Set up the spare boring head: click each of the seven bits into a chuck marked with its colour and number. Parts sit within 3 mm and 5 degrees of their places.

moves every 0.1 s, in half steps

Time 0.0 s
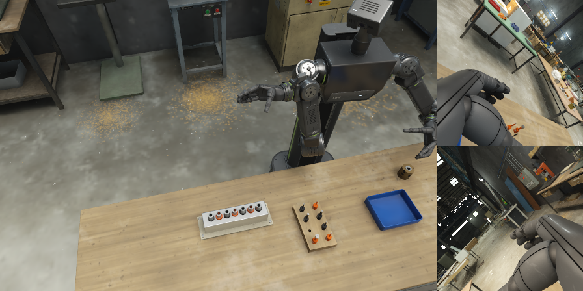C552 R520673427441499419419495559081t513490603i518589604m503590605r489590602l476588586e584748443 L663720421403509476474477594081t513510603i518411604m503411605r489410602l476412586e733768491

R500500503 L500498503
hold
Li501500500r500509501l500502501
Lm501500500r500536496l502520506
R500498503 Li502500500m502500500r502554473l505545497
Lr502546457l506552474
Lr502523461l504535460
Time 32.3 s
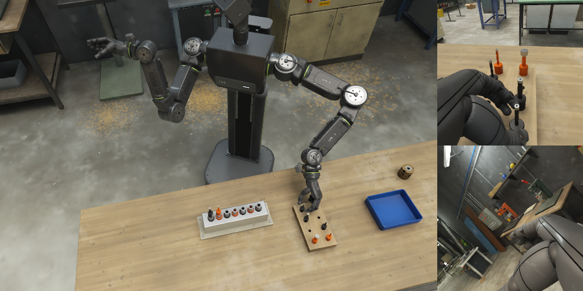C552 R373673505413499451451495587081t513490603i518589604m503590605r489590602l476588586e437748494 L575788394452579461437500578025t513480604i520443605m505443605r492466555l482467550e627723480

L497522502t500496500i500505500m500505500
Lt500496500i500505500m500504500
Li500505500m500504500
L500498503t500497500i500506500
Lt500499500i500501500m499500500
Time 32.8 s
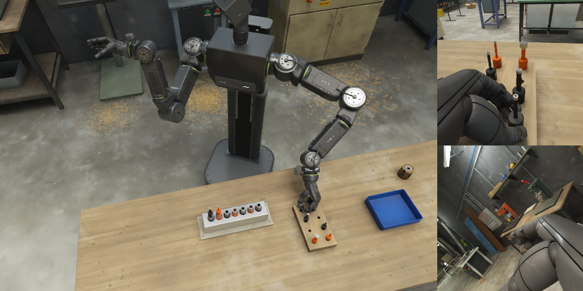C552 R373673505413499451451495587081t513490603i518589604m503590605r489590602l476588586e437748494 L574790394452579461437500578015t513476605i520449606m506448605r492466555l482467550e626723479

Lt500494499i499503499m499502499
L500498503t501488497i499505498m499505498r500500498l501500498
Lt501489497
L500490503t501489497i499507498m500506498r500500497
L500476503l501500498
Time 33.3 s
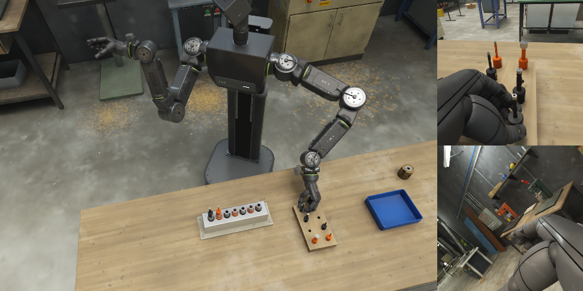C552 R373673505413499451451495587081t513490603i518589604m503590605r489590602l476588586e437748494 L574790394452579461437500578013t513475604i520450606m505449605r492466553l482467548e626723479

L498454501t500490497r500500498
L496432501r500500498l500500498
L474420499500504500500
L444420495500508500500t501487496m500506498r500500498l500500498
L410428490500514500500t502485495i499507497m500507497r500500498
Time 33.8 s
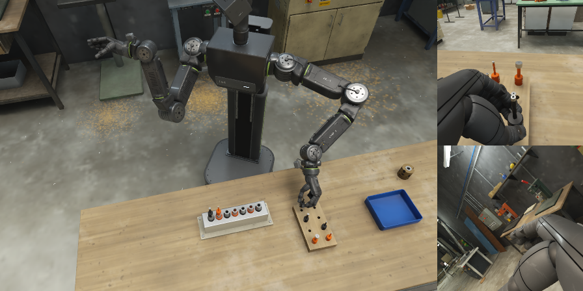C552 R373673506413499451451495587081t513490603i518589604m503590605r489590602l476588586e437748494 L571777393452579462438500579013t512475604i520450606m505449605r492466551l482467546e627720480

L389440486500518500500i499508497r500500498l500500498
L379452486500522500500r500499498e453496440
L376458485500524500500i498508497l500499499
L376460485500526500500
L375460487498526501500
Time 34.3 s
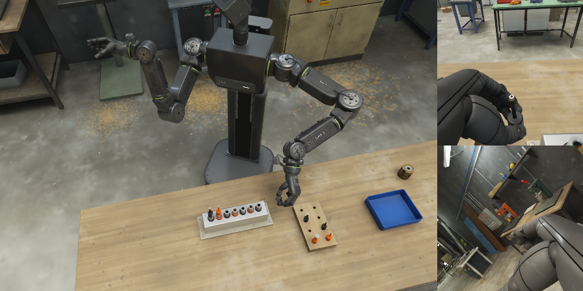C552 R373673505413499451451495587081t513490603i518589604m503590605r489590602l476588586e437748494 L546767389447579470451500587012t513475604i520451605m505449605r492465548l482466543e618720468

L375460487498528501500r499499499l500499499
L375462487498528501500
L375466487500526500500e418492444
L374470485500524500500e412488446
L376482485500522500500e408492451
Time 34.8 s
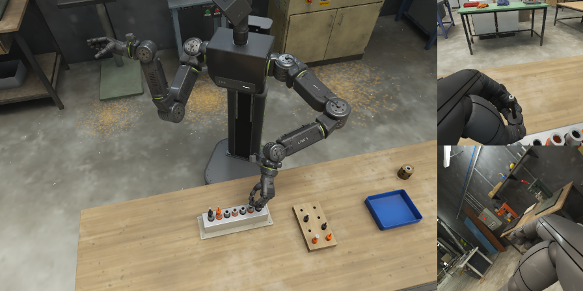C552 R373673505413499451451495587081t513490603i518589604m503590605r489590602l476588586e437748494 L519760386442579482469500595012t513475604i520451605m505449605r491465547l482465543e602719456

L382502486500522500500e409502459
L400516490498518501500
L425526494498512501500
L455522496498506501500
hold
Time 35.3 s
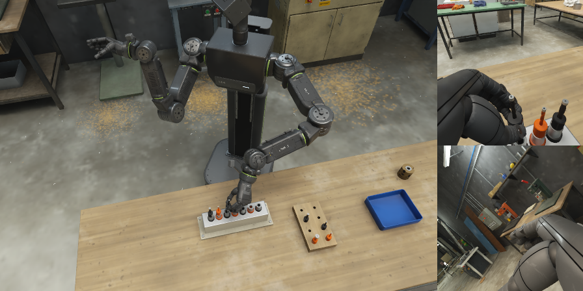C552 R373673505413499451451495587081t513490603i518589604m503590605r489590602l476588586e437748494 L499763383440579489481499598012t513475604i520451605m505449605r491465547l482465543e586720450

L494504502
hold
hold
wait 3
L504498502
hold
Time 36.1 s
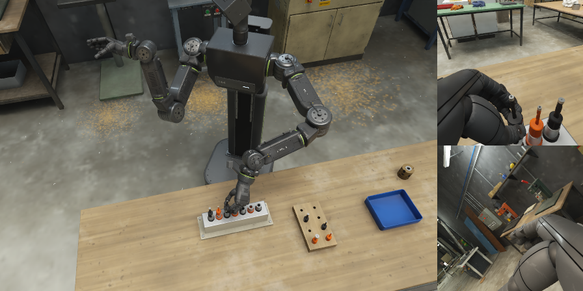C552 R373673505413499451451495587081t513490603i518589604m503590605r489590602l476588586e437748494 L498763383440579489481500598012t513475604i520451605m505449605r491465547l482465543e586721449

hold
hold
L498502504500500490500
L495508504500500480500
L495512504
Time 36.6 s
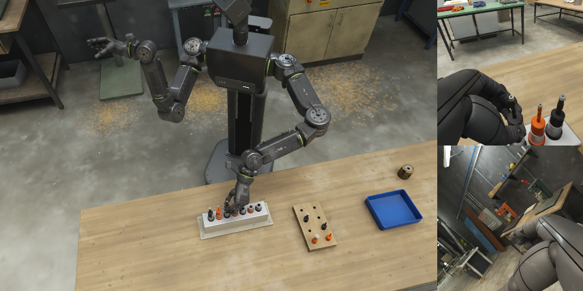C552 R373673505413499451451495587081t513490603i518589604m503590605r489590602l476588586e437748494 L498764383445583489481501598012t513475604i520451605m505449605r491465547l482465543e584720449

L498518504500500490500
L500518503
L501518502
L501518502
L501514502
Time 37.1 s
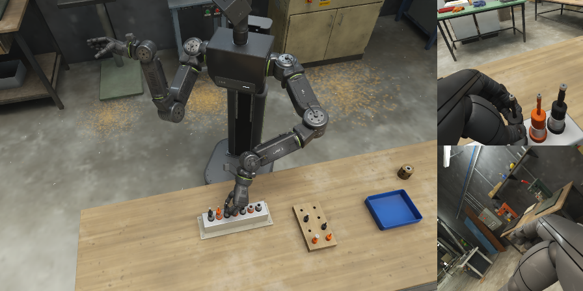C552 R373673506413499451451495587081t513490603i518589604m503590605r489590602l476588586e437748494 L498768383447584489481501598012t513474604i520450605m505449605r491465547l482465543e582722449

L501512502
hold
hold
hold
hold
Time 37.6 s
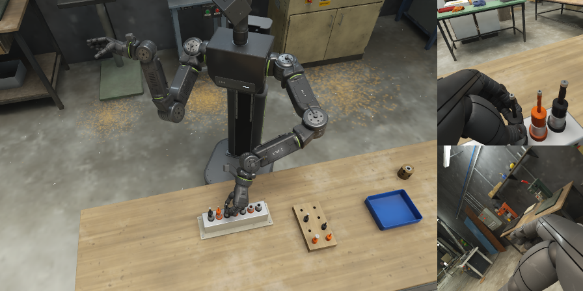C552 R373673505413499451451495587081t513490603i518589604m503590605r489590602l476588586e437748494 L498769383447584489481501598012t514475604i520450605m505449605r491465547l482465543e582722449

L500506503t500483495i498510497m500508497r500499500
L500514503t501477491i498513495m499511495
L498520504t501476491
L498526504t501476490
L500526503i497513495m500512495e492506499
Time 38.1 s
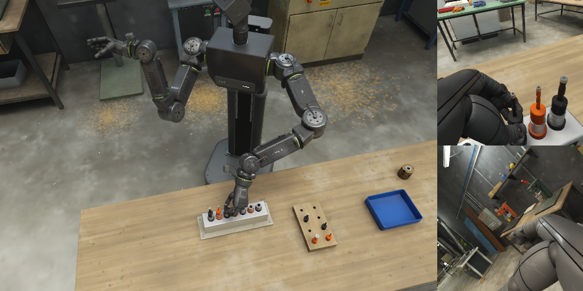C552 R373673506413499451451496587081t513490603i518589604m503590605r489590602l476588586e437748494 L498771384447584488481502598011t514473604i521451605m504449605r491464547l482465543e582723449

L498526501
hold
hold
hold
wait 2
L498506501
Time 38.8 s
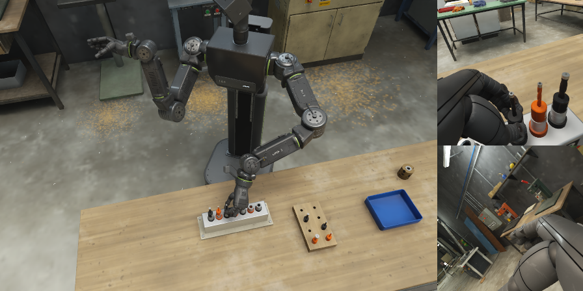C552 R373673506413499451451495587081t513490603i518589604m503590605r489590602l476588586e438748494 L498772384447584488481502598011t515473604i521451605m506449605r491464547l482465543e582723449

L501498502t500482494i497509497m499509497
L501494502t500494499i499503499m500503499
Lt500501500i500499500m500499500
hold
Lt500501500i500498500m500498500
L502496503t500501500i500498500m500497500
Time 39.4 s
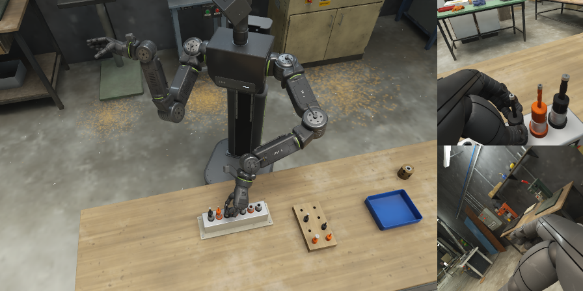C552 R373673505413499451451495587081t513490603i518589604m503590605r489590602l476588586e437748494 L498771383447584489481501598015t514476604i522449606m506448605r491464547l482465543e582723449

L508492504t500505500i500493500m500494500r500501501l500501501
L524480505t499507500i499491500m500493500r500500503
L545470504t499505500i499493500m500495500r500502505l500501503
L578468497502492499500t499501500r500501503
L603474487504482495500r500502504l501501505e559478518
